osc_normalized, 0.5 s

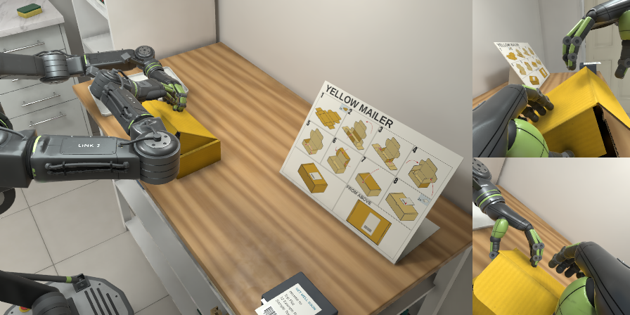R 477 4 1040, 24 16 -96, 94 22 27, 73, tips 14 3 124, 21 91 126, 4 91 125, -13 91 121, -27 92 108. L 545 86 964, -35 -61 -71, -45 77 -45, 66, tips 21 -10 125, 21 -91 125, 4 -91 125, -12 -86 122, -27 -86 109. Base. Camera 78 -1022 1761, 42 64 -65, 83 -55 0

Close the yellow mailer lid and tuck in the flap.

[0.032, -0.005, -0.044, -0.004, 0.003, 0.001, -0.52, 0.000, 0.000, 0.000, 0.000, 0.000, 0.000, 0.000, 0.000, 0.000, 0.000, 0.000, 0.000, 0.000, 0.000, 0.000, 0.000, 0.000, 0.000, 0.000, 0.000, 0.000, -0.49, 0.000, 0.000, 0.000, 0.000, 0.000, 0.000, 0.000, 0.000, 0.000, 0.000, 0.000, 0.000, 0.000, 0.000, 0.000, 0.000, 0.000, 0.000]
